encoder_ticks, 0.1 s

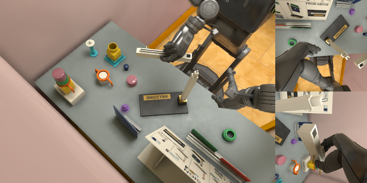R joints 120 12 -112 117 -124 82 -122, 457 -29 1129, 43 -54 -72, 79 62 0, 20, tips 15 28 124, 24 63 125, 7 64 125, -10 42 56, -22 42 51. L joints 70 47 -40 87 103 -115 88, 422 217 1165, -55 -70 -44, -45 -20 87, 96, tips 15 12 123, 21 -106 124, 4 -106 125, -13 -107 122, -28 -104 102. Torso joints 369. Base. Camera 868 266 1826, -28 -32 -90, -74 67 0
3412,2189,768,3377,641,2977,655,20,15,28,124,24,63,125,7,64,125,-10,42,56,-22,42,51,2844,2577,1589,3043,3219,740,3048,96,15,12,123,21,-106,124,4,-106,125,-13,-107,122,-28,-104,102,369,0,0,2048

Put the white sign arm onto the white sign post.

3438,2153,810,3283,684,2932,549,6,16,43,120,23,57,123,6,56,122,-10,42,57,-21,41,52,2844,2578,1589,3043,3219,740,3048,96,15,12,123,21,-106,124,4,-106,125,-13,-107,122,-28,-104,102,369,0,0,2048
